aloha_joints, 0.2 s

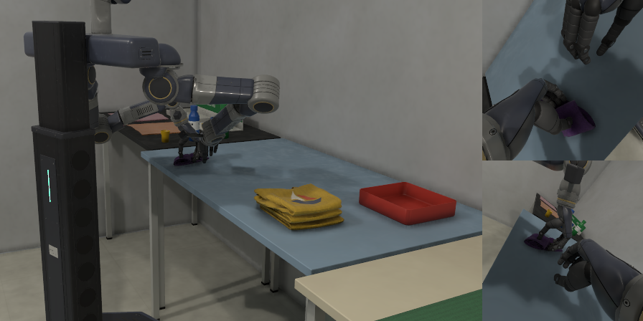R joints 47 84 -128 112 -27 -22 107, 448 -37 55, 28 32 -91, 60 67 42, 20, tips 15 30 125, 21 64 125, 4 65 125, -13 65 122, -28 67 109. L joints 31 42 -62 91 40 -85 -2, 488 87 24, -17 15 -97, -73 64 23, 36, tips 15 -21 125, 21 -72 126, 4 -72 125, -12 -73 122, -28 -75 109. Torso joints 547. Base. Camera -1016 -1417 564, 75 61 -25, 64 -77 2
[0.533, 0.740, -1.086, 1.590, 0.699, -1.490, -0.038, 0.38, 0.015, -0.021, 0.125, 0.021, -0.072, 0.126, 0.004, -0.072, 0.125, -0.012, -0.073, 0.122, -0.028, -0.075, 0.109, 0.824, 1.467, -2.235, 1.946, -0.476, -0.379, 1.875, 0.21, 0.015, 0.030, 0.125, 0.021, 0.064, 0.125, 0.004, 0.065, 0.125, -0.013, 0.065, 0.122, -0.028, 0.067, 0.109, 0.547, 0.000, 0.000, 0.000]

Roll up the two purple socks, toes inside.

[0.496, 0.758, -1.078, 1.562, 0.708, -1.480, -0.035, 0.38, 0.015, -0.022, 0.124, 0.021, -0.073, 0.126, 0.004, -0.073, 0.125, -0.012, -0.073, 0.121, -0.028, -0.074, 0.109, 0.824, 1.466, -2.235, 1.946, -0.477, -0.379, 1.875, 0.21, 0.015, 0.030, 0.125, 0.021, 0.065, 0.126, 0.004, 0.065, 0.126, -0.013, 0.065, 0.121, -0.028, 0.066, 0.110, 0.547, 0.000, 0.000, 0.000]
